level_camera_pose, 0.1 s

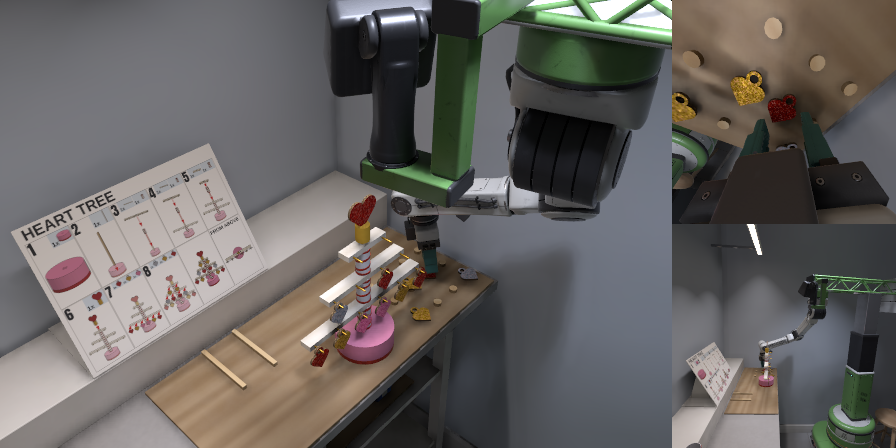R 180 905 1112, 14 99 0, -1 0 100, 44. Base. Camera 962, -3 58 81, 100 4 0
R545726528514599500499500600044 B500500500

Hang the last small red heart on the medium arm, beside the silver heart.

R546730528514599501498499600044
